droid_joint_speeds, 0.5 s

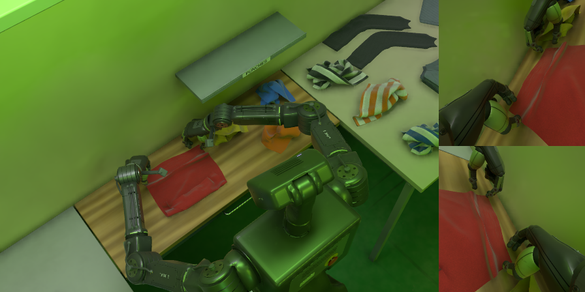R joints 71 29 -84 73 67 -45 13, 611 -87 839, 0 2 -100, 82 58 1, 30, tips 15 25 124, 24 69 125, 6 69 125, -10 41 66, -21 39 60. L joints 49 23 -41 72 50 -64 -8, 618 128 842, 1 -2 -100, -82 58 -2, 30, tips 15 -25 124, 23 -69 126, 6 -69 125, -10 -40 66, -21 -39 60. Torso joints 417. Base. Camera -325 439 2433, 46 -31 -83, -62 -79 -5

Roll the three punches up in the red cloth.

[-0.06, -0.06, 0.15, -0.28, 0.64, -0.05, -1.16, 0.69, 0.000, 0.000, 0.000, 0.000, 0.000, 0.000, 0.000, 0.000, 0.000, 0.000, 0.000, 0.000, 0.000, 0.000, 0.000, 0.10, -0.04, 0.02, -0.30, 0.49, -0.04, -0.88, 0.69, 0.000, 0.000, 0.000, 0.000, 0.000, 0.000, 0.000, 0.000, 0.000, 0.000, 0.000, 0.000, 0.000, 0.000, 0.000, 0.000, 0.000, 0.000, 0.000]
